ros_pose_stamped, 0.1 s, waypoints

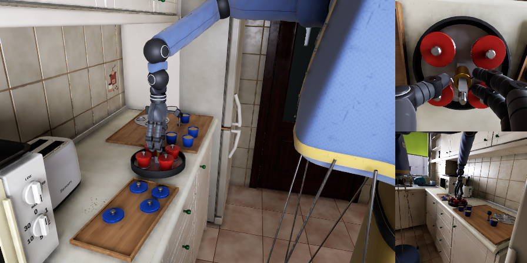R 677 -114 990, 1 1 -100, -20 98 0, 36, tips 0 -30 177, 15 28 178, -15 28 178. Base. Camera 156 759 1462, 35 -86 -38, -92 -39 4
pose: {position: {x: 0.6767, y: -0.1143, z: 0.9904}, orientation: {x: -0.102, y: 0.995, z: 0.002, w: 0.006}}
gripper: {position: 0.0359}
thumb: {thumb_x: 0.0000, thumb_y: -0.0302, thumb_z: 0.1767}
index: {index_x: 0.0152, index_y: 0.0280, index_z: 0.1782}
middle: {middle_x: -0.0152, middle_y: 0.0285, middle_z: 0.1779}
base: {forward: 0.0000, left: 0.0000, turn_left: 0.000}

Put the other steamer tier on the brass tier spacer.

pose: {position: {x: 0.6777, y: -0.1194, z: 1.0502}, orientation: {x: -0.101, y: 0.995, z: -0.003, w: 0.000}}
gripper: {position: 0.0367}
thumb: {thumb_x: 0.0000, thumb_y: -0.0305, thumb_z: 0.1767}
index: {index_x: 0.0152, index_y: 0.0292, index_z: 0.1782}
middle: {middle_x: -0.0152, middle_y: 0.0296, middle_z: 0.1778}
base: {forward: 0.0000, left: -0.0001, turn_left: -0.001}
